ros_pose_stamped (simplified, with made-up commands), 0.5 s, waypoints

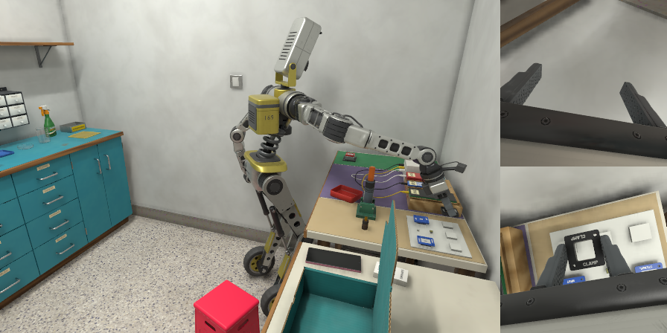R 361 -719 895, 43 -32 -85, -60 -80 0, 47. L 126 309 542, 86 -2 -51, -37 68 -64, 110. Base. Camera -549 -1454 1412, 26 90 -35, 96 -28 0
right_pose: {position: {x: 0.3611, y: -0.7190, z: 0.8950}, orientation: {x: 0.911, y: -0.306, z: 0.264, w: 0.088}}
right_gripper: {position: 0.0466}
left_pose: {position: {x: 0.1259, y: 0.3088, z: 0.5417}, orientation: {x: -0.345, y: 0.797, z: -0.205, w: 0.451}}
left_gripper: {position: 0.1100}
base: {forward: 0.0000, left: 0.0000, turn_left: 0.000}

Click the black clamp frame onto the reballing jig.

right_pose: {position: {x: 0.3892, y: -0.5305, z: 0.9494}, orientation: {x: 0.911, y: -0.306, z: 0.263, w: 0.087}}
right_gripper: {position: 0.0367}
left_pose: {position: {x: 0.1259, y: 0.3088, z: 0.5416}, orientation: {x: -0.345, y: 0.797, z: -0.205, w: 0.451}}
